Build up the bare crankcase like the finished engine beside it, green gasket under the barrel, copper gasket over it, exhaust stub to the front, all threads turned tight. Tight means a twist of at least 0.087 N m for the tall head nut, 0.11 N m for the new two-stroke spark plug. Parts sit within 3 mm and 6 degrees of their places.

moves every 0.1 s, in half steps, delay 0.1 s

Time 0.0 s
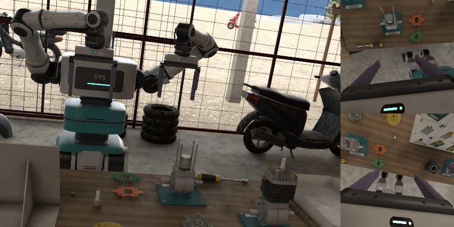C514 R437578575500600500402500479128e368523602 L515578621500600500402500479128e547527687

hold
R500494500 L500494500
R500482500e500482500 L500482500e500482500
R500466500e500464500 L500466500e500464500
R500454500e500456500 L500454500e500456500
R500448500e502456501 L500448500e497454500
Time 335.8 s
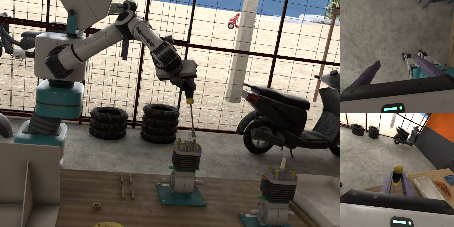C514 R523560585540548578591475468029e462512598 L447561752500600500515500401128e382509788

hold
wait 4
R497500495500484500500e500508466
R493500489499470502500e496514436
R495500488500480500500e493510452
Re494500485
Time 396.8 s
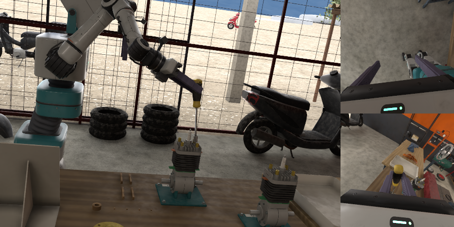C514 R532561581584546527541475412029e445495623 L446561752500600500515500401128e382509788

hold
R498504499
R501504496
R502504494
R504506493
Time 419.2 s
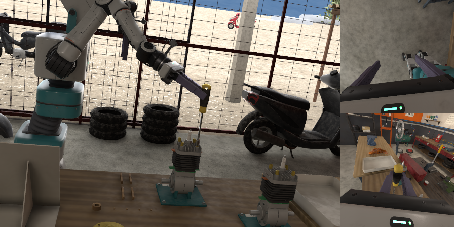C514 R538562569586543473470499404029e436493632 L447561752500600500515500401128e382509788

R500490500e489490485
R500488500e490492494
R500482500e485490493
R500474497
R500468484e484486481
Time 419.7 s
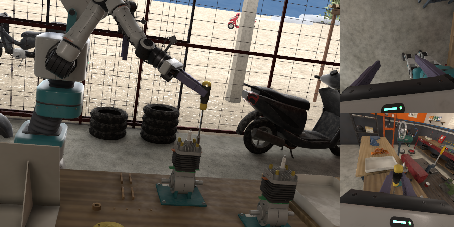C514 R538559569587544475473500404029e433490629 L447561752500600500515500401128e382509788

R503468471e494490479
R507480461e508500481
R505494460e520508488
R502500476
R501498493
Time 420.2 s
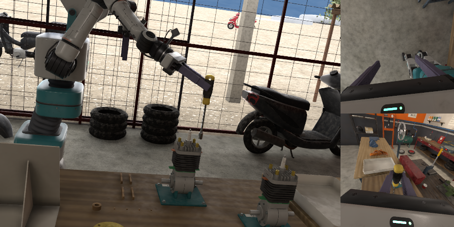C514 R539553561586544476473500404029e433488623 L446561752500600500515500401128e382509788

hold
hold
hold
B507500500
B518500500
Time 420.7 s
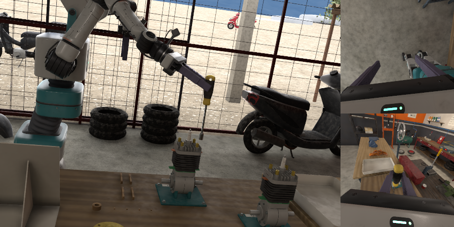C514 R539553560587544475473500404029e433489623 L447561752500600500515500401128e382509788

B531500500
B542500501
B551500501
B557500501
B561500500
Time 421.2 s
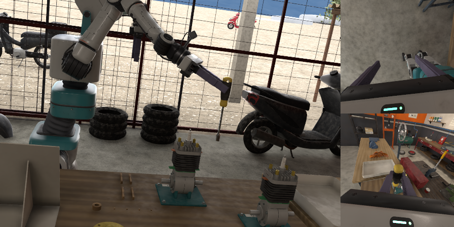C514 R557553563587544476473500404029e451489626 L464561755500600500516500401128e400509791

B562500500
B560500501
B555500501
B548500501
B539500501
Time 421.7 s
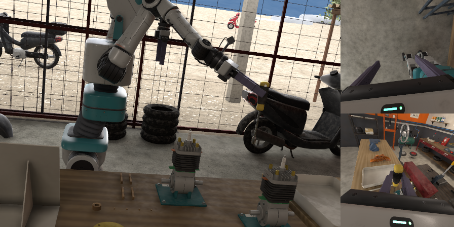C514 R591553569587544476473500404029e485489631 L498561761500600500516500401128e433509796

B528500500
B516500500
hold
hold
hold
